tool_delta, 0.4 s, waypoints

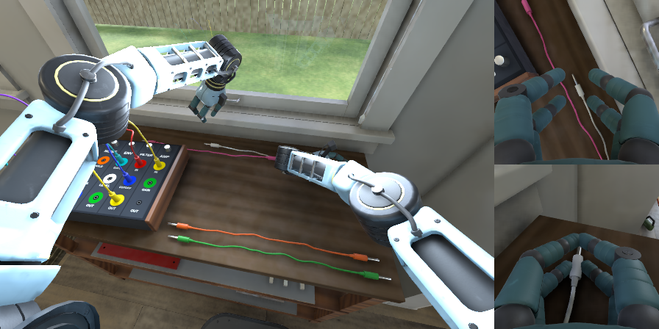R 322 509 439, 93 34 14, 15 0 -99, 0, tips 19 -2 129, 19 7 130, -19 12 130, -19 -12 129. L -138 382 570, -37 88 28, 60 0 80, 25, tips 19 21 131, 19 -21 131, -19 -21 131, -19 21 131. Base. Camera 536, 0 75 67, 100 0 0

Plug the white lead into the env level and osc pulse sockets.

Rt500499500i500500499m500497499r500501500 L500500500500500500501i500500500m500500500r500500500 B500500500
